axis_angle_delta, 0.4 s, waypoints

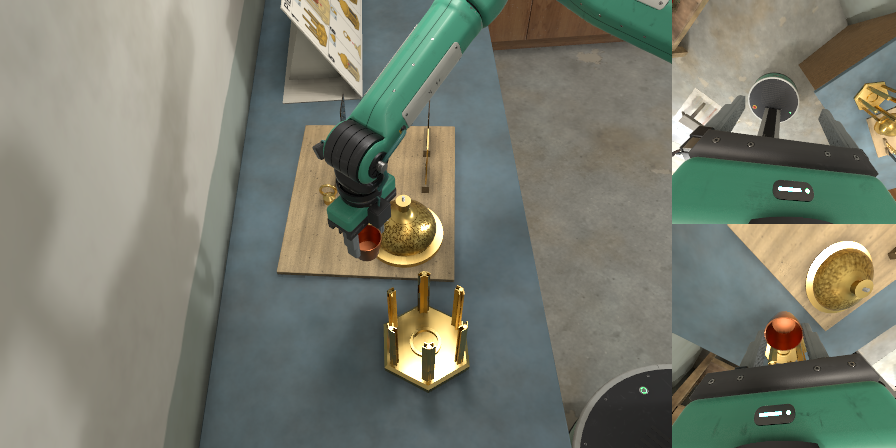R 426 -632 179, 0 0 -100, -99 -14 0, 51. L 500 -27 400, 0 0 -100, 0 -100 0, 110. Base. Camera 788 -156 1026, -33 -50 -80, -75 65 -10

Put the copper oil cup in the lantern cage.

right position: 1.7 14.0 5.4; rotation: 0.01 -0.02 -1.00 17.4; gripper: 4.2
left position: 0.0 0.0 0.0; rotation: -0.72 -0.69 -0.03 0.1
base: 0.0 0.0 0.0
